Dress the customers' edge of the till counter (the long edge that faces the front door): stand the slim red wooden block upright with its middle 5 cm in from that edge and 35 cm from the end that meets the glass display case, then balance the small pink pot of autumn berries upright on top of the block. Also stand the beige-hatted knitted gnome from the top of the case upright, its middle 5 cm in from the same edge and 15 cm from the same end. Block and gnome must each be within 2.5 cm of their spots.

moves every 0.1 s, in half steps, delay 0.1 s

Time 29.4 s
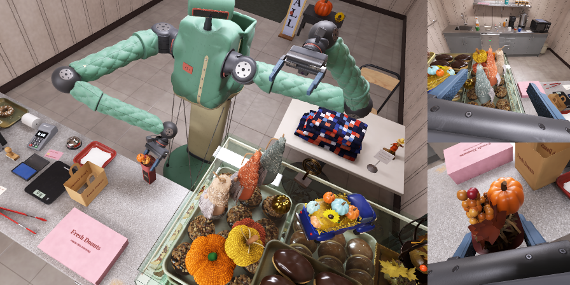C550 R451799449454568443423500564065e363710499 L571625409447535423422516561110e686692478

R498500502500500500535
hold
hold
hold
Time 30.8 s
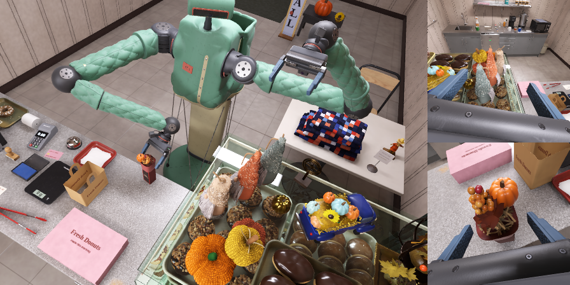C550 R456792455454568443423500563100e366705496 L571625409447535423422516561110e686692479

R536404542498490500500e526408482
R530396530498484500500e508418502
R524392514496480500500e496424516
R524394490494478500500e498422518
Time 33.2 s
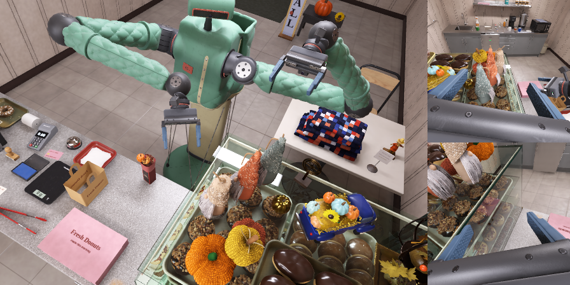C550 R499686392518555419402503480100e380650499 L571625409447536423422516561110e686691479

R534418430494474500500
R536418434494474500500
R536418432494474500500
R536422434494478500500
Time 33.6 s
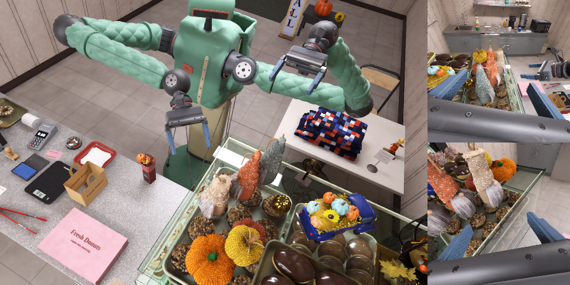C550 R507669376533553422407502462100e388650494 L571625409447536423422516561110e687691480

R532428436496486500500
R530434444496490500500e564504458
R528444454496490500500e560506462
R522456468496492500500
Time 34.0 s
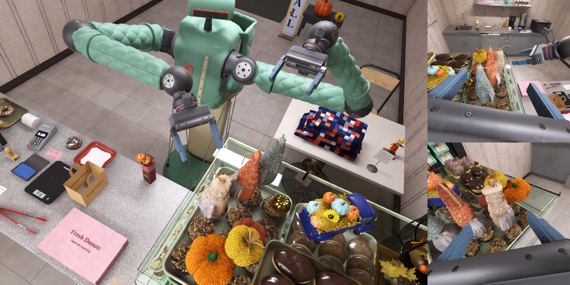C550 R514655363541551425412500452100e399649488 L571625408447536423422516561110e687691479

R514466476498494498500
R506480488498496498500
R500490498
hold
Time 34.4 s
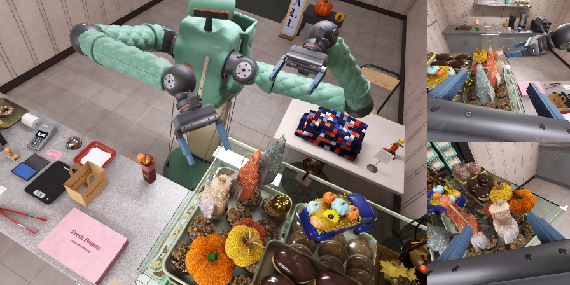C550 R517650358545550426414500449100e403650485 L571625409447535423422516561110e687690480

hold
hold
hold
R500498506
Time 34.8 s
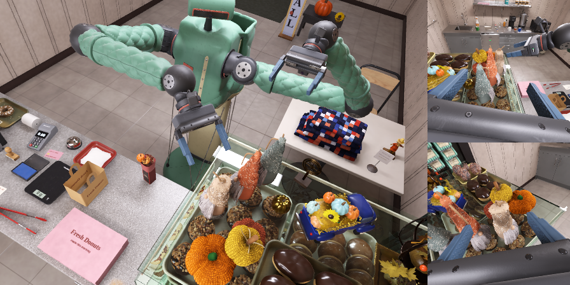C550 R517650358545550426414500449100e403650485 L571625409447535423422516561110e687691480

R500496506
hold
hold
hold
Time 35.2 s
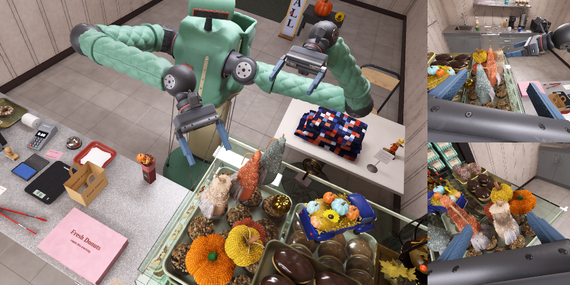C550 R517650358545550426414500449100e403650485 L571625409447535423422516561110e687691480

hold
R504520496500500500482
R508546484
R514566470
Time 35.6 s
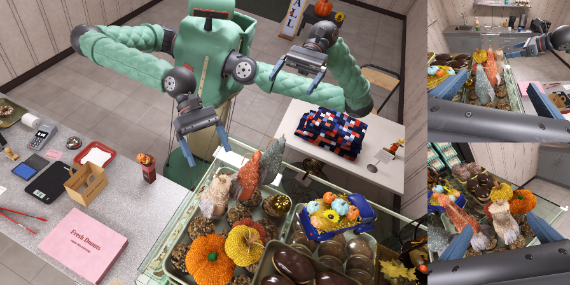C550 R518655356545550426414501449082e404652484 L571625409447535423422516561110e687691480

R516568462
R522564458
R526552458
R524536462
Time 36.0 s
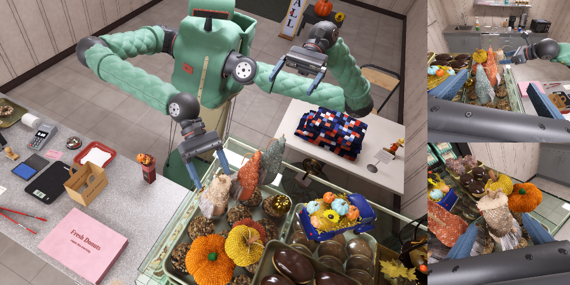C550 R523668347545550426414501449082e410660478 L571625408447536423422516561110e687691480

R520526468
R514514476
R510510486
R502504494
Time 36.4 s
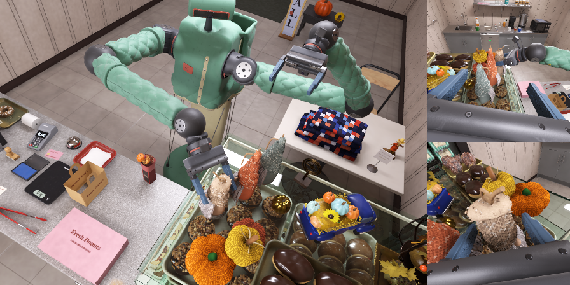C550 R527673340545550426414500449082e416663474 L571625409447535423422516561110e687690480

hold
hold
hold
R500496504500500502460
R500496504500500502460
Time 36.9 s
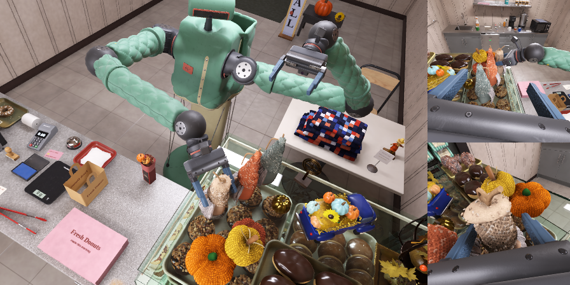C550 R527674340545550426414500449082e416664474 L571625409447536423422516561110e687690480

R500496504500500500460
R500496506498500500460
R498496506498500500478
hold
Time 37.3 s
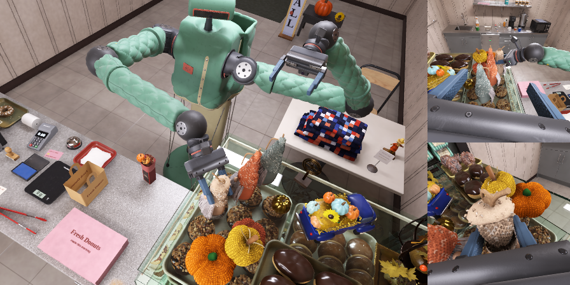C550 R527674340544550426414499449044e416663474 L571625409447535423422516561110e687690480

R498496504
hold
hold
hold
hold
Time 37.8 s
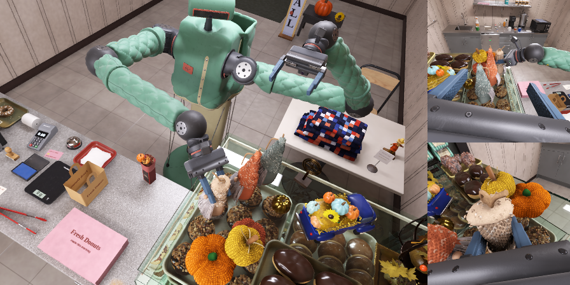C550 R527674340544550426414500449039e416664474 L571625409447535423422516561110e687690480

hold
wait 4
R492474510502502498500
R484452518
R464442536500504500500e486474514
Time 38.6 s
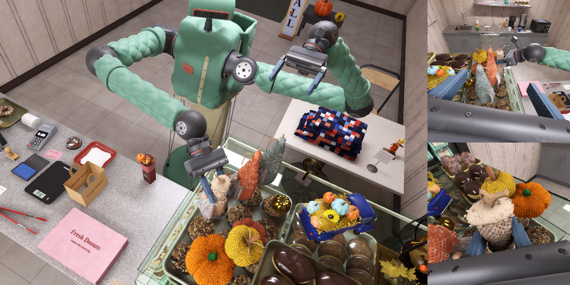C550 R526671340544550426414501449039e415661475 L571625408447536423422516561110e687690480

R446452552500506500500e462470526
R432468562500510500500
R426488563500510500500
R426498565500510500500
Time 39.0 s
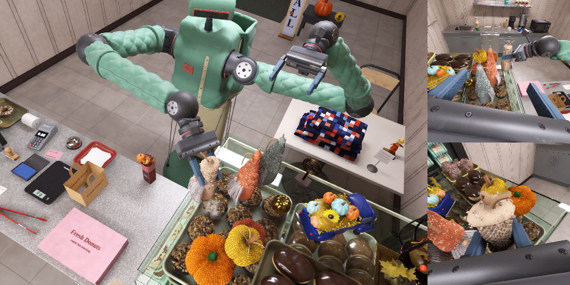C550 R515663350540550423411501454039e402654484 L571625409447535423422516561110e687690480

R430500564500510500500
R432502564500512500500
R432506566500512500500e444492542
R434516570502512500500
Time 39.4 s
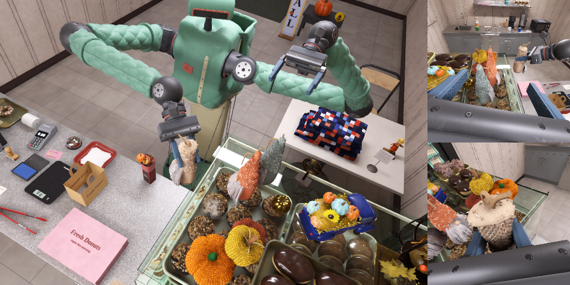C550 R500664363534550420408501461039e387651494 L571625409447535423422516561110e687691479

R438528572502514500500
R450544566500514500500
R460556560500514500500
R474570552502514500500e476520510
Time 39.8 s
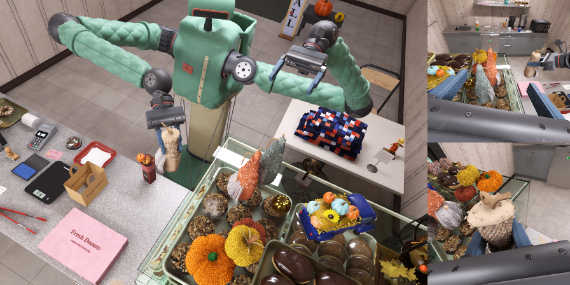C550 R488672377526550417404501471039e375653503 L571625409447535423422516561110e687691479

R486576546502514500500
R496584542500512502500
R502584536500510502500e496542482
R506584534500510500500e504540476
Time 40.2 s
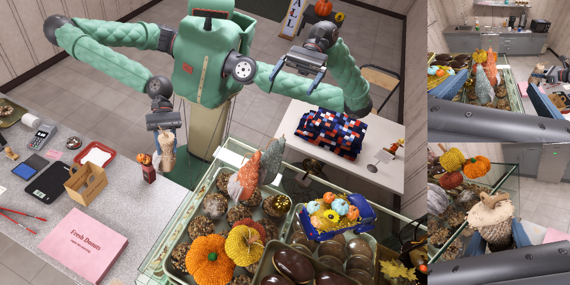C550 R486689385518550415402500480039e371658503 L571625409447535423422516561110e686692479

R508584532500512500500e508542472
R508588532500512500500e510548470
R508588532500512500500e510552470
R508584532500510500500e508552472
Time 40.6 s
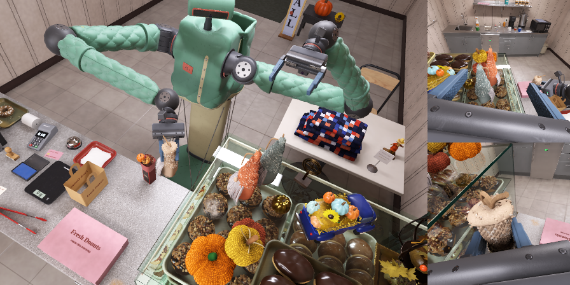C550 R487707391511550414401501488039e371667499 L571625409447535423422516561110e686691479

R508586532500510500500e512552470
R508588532502512500500e514556468
R508588532500512500500e516560468
R508586532500512500500e520558468
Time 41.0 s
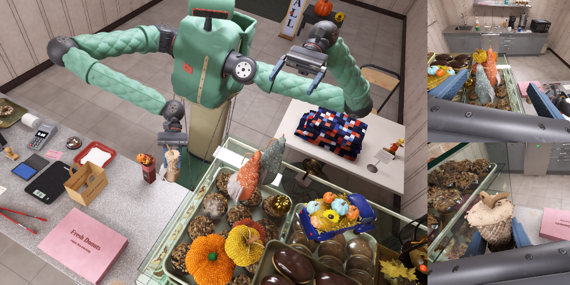C550 R489726397504550414400501496039e373677494 L571625409447536423422516561110e686692479

R508586532500510500500e522556470
R510584532500510500500e522558470
R508586532500510500500e526564470
R508586532500512500500e528564470
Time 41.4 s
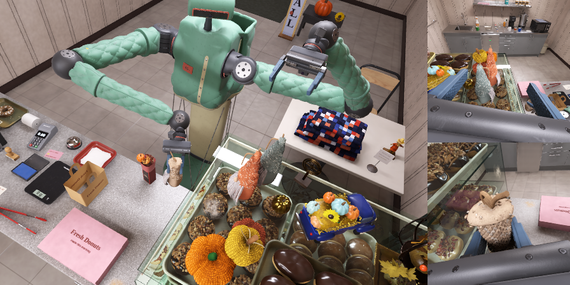C550 R491744403498550414400501503039e376689489 L571625409447535423422516561110e686691479

R508586532500512500500e528564472
R510586534500512500500e530564472
R510584532500512500500e526570476
R510584532500510500500e530568478
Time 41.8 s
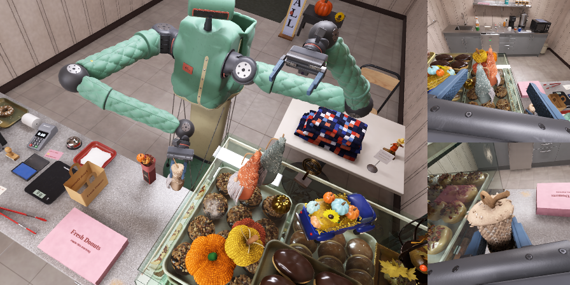C550 R493762409490550414401501512039e381702485 L571625409447536423422516561110e687691479

R510586534500510500500e530568480
R510584534500512500500e534570480
R512584534500512500500e534572482
R510584534500512502500e542552478
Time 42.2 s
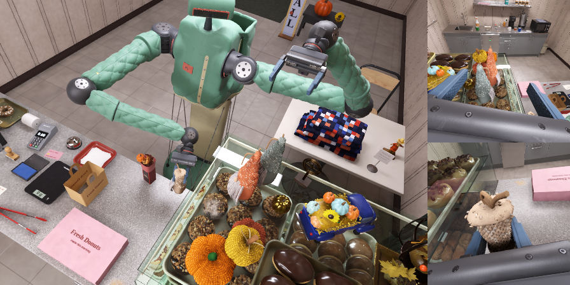C550 R495781415483550415402501520039e387716481 L571625409447536423422516561110e687691480

R512578534500510500500e552522472
R512576534500510500500e554512470
R510564528500508500500e550510474
R508552522500506500500e540512480
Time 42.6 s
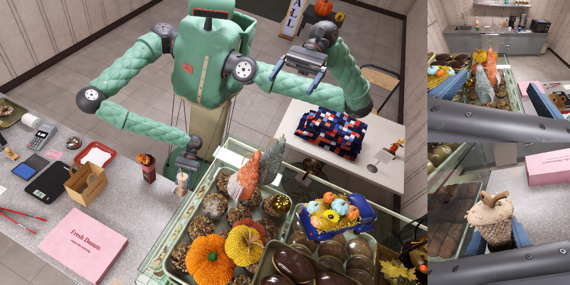C550 R498798422477550416404501527039e397719476 L571625409447536423422516561110e687691479

R504536518500506500500e530514486
R502518512e518512492
R500504506e508506496
Re504502498
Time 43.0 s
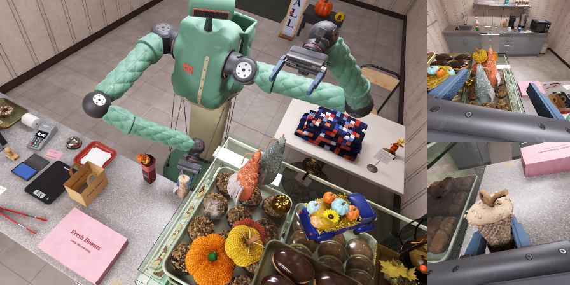C550 R499805424475550417404500530039e400721474 L571625409447536423422516561110e687690480

hold
hold
hold
hold
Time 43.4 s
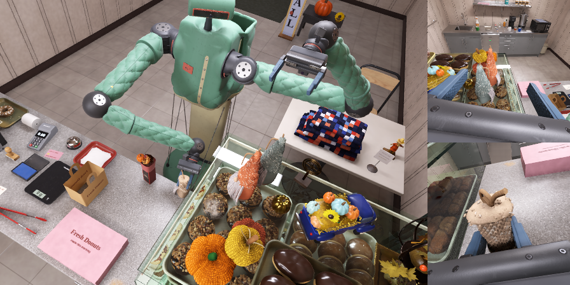C550 R499805424475550417404500530039e400721474 L571625409447535423422516561110e687691480

hold
R498496502
hold
hold
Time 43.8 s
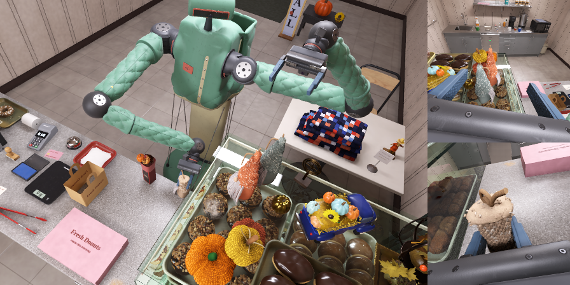C550 R499805424475550417404500530039e400721474 L571625409447535423422516561110e687691480

R500498502
hold
hold
hold
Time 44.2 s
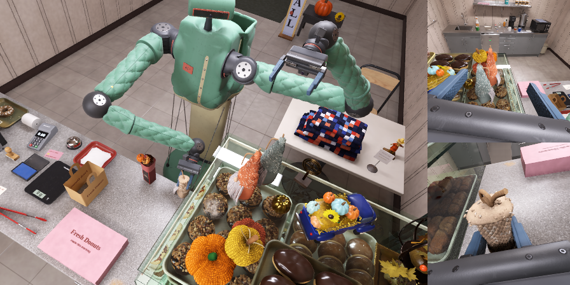C550 R499805424475550417404500530039e400721474 L571625409447536423422516561110e687691480

hold
hold
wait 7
R498510502500498500500e512496494
R500522502500498502500e520488488
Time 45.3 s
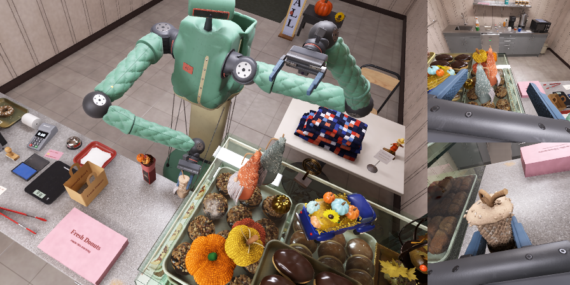C550 R499805424475550417404500530039e401720474 L571625409447535423422516561110e687691480

R500522502500498502500e522490488
R502514504e516498492
R498510504e510504496
R498506504e510504496
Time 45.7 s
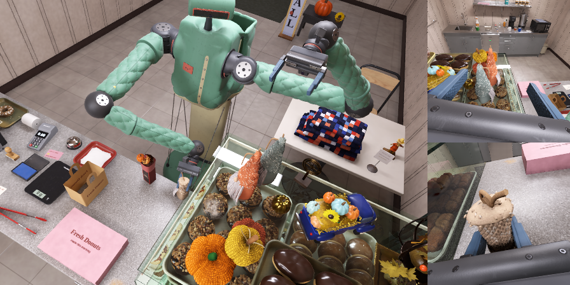C550 R499810424475550417404500528039e404719473 L571625409447535423422516561110e687691480

hold
R500500504
hold
hold
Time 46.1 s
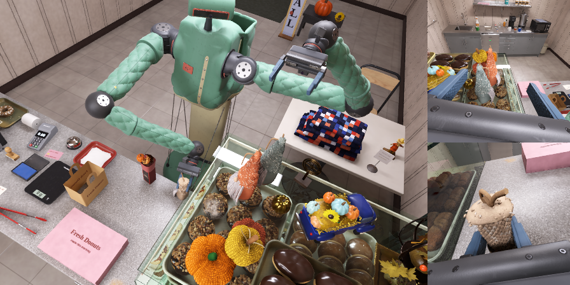C550 R499811424475550417404500528039e404719472 L571625409447536423422516561110e687690480

hold
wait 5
R500498502500500500540
R500498502500500500540
R500496502500500500540
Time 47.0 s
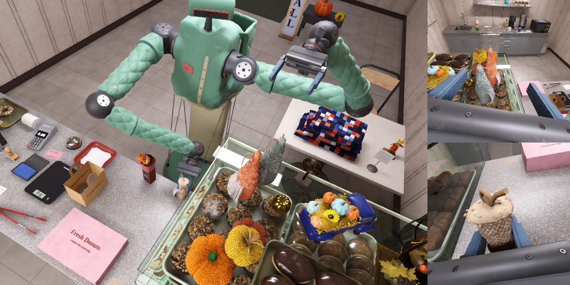C550 R499811424475550417404499528056e404719472 L571625409447535423422516561110e687690480

R498496502500500500540
R498496502500500500533
hold
hold
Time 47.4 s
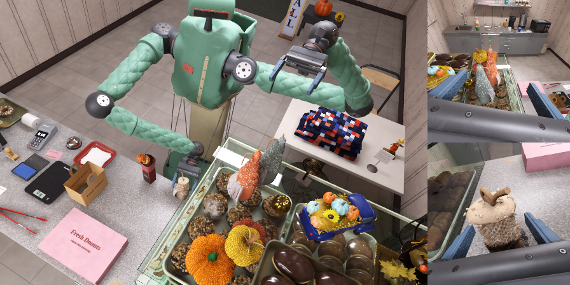C550 R499811424475550417404499528110e404719472 L571625409447535423422516561110e687690480

hold
hold
hold
R502494508
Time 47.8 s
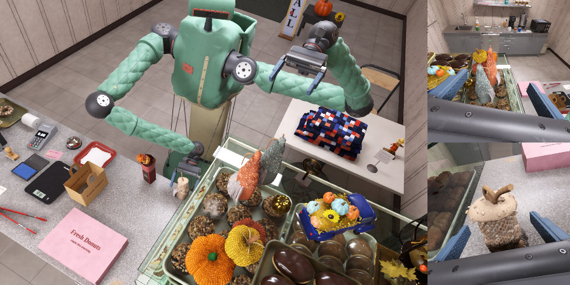C550 R499811424475550417404499528110e404719472 L571625409447535423422516561110e687690480

R506484526
R512470546
R520452564e516474490
R524436572e538432478
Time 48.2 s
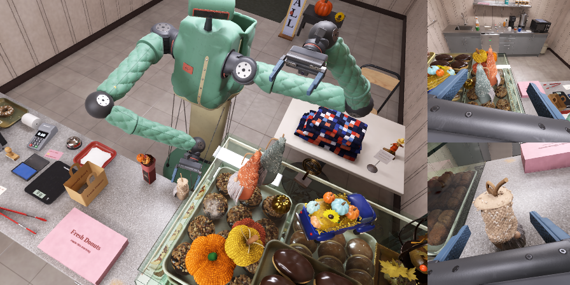C550 R501805432475550417404499528110e405717472 L571625409447536423422516561110e687691480

R524420566e554394474 Le496510490
R520410556e548388480
R516410542e536400490
R512418534e536398494
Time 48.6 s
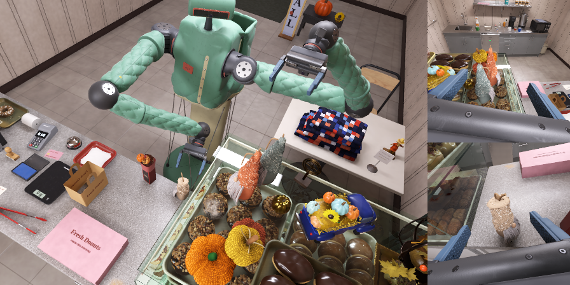C550 R505788443475550417404499528110e414695468 L571625409447535423422516561110e687691479

R508434526e528426500
R506448520e514456502 Le496514490
R504472512
hold
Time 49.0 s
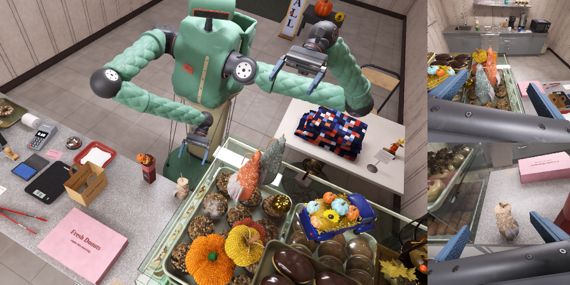C550 R507778447475550417404499528110e417684469 L571625409447536423422516561110e687690480

hold
hold
R500496504
hold
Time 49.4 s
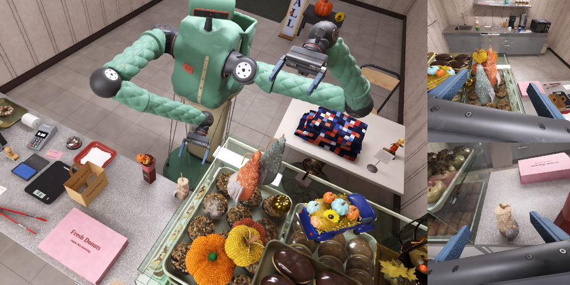C550 R507778447475550417404499528110e417684468 L571625409447536423422516561110e687691479

hold
hold
hold
hold
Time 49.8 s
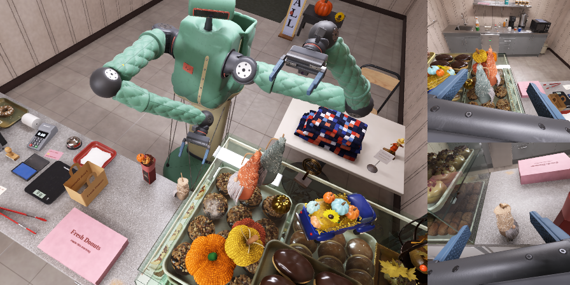C550 R507778447475550417404499528110e417684468 L571625409447535423422516561110e687691480

hold
hold
hold
hold
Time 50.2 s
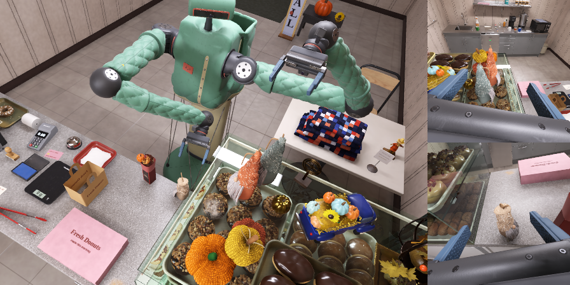C550 R507778447475550417404499528110e417684468 L571625409447536423422516561110e687691480

hold
hold
hold
hold
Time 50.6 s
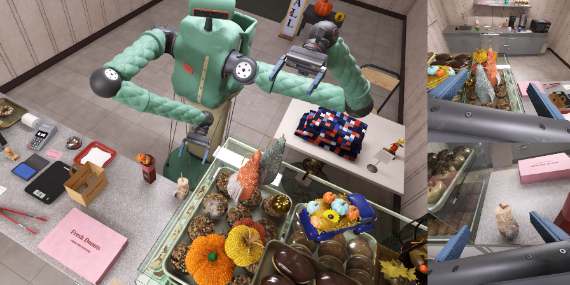C550 R507778447475550417404499528110e417684468 L571625409447535423422516561110e687691480

done
